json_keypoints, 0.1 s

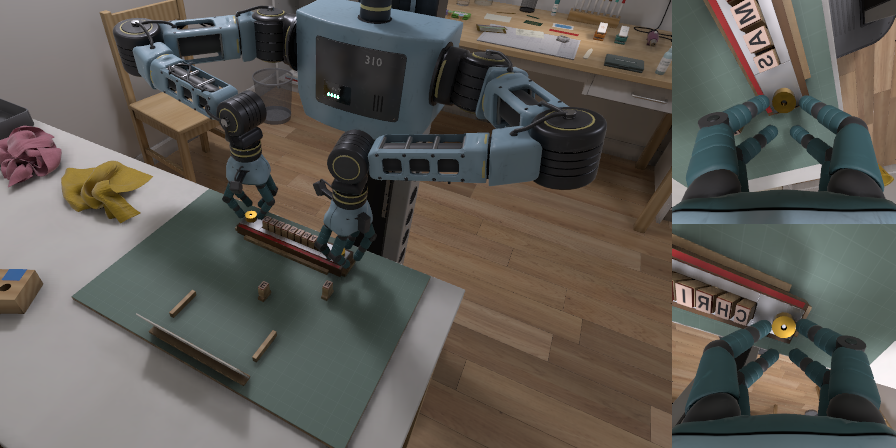R 343 -123 53, 0 0 -100, 36 -93 0, 24, tips 18 -20 131, 19 20 131, -19 13 129, -19 -14 129. L 370 112 54, 0 0 -100, -93 38 0, 30, tips 18 23 131, 19 -23 131, -19 -15 128, -19 15 128. Base. Camera 915 352 659, -67 -32 -66, -46 89 4
{"right": {"points": [343.3, -122.7, 173.3, 335.3, -102.2, 53.3, 351.3, -143.6, 53.4], "thumb": [18.0, -20.3, 130.8], "index": [18.6, 20.3, 131.3], "middle": [-18.6, 13.2, 129.2], "ring": [-18.6, -13.6, 129.3]}, "left": {"points": [369.7, 112.3, 174.2, 346.6, 121.8, 54.2, 393.0, 102.9, 54.2], "thumb": [18.4, 23.3, 130.8], "index": [18.6, -23.0, 130.9], "middle": [-18.6, -14.7, 128.4], "ring": [-18.6, 14.8, 128.4]}, "base": [0.0, 0.0, 0.000]}

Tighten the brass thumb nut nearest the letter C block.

{"right": {"points": [350.9, -132.3, 174.9, 328.1, -118.6, 54.9, 373.5, -146.3, 54.9], "thumb": [18.0, -24.9, 130.9], "index": [18.6, 24.1, 130.9], "middle": [-18.6, 21.8, 130.2], "ring": [-18.6, -22.0, 130.4]}, "left": {"points": [357.5, 113.2, 175.3, 333.3, 105.6, 55.3, 381.5, 120.9, 55.3], "thumb": [18.4, 24.0, 130.7], "index": [18.6, -23.3, 130.9], "middle": [-18.6, -22.0, 130.7], "ring": [-18.6, 21.6, 130.8]}, "base": [0.0, -0.1, 0.000]}
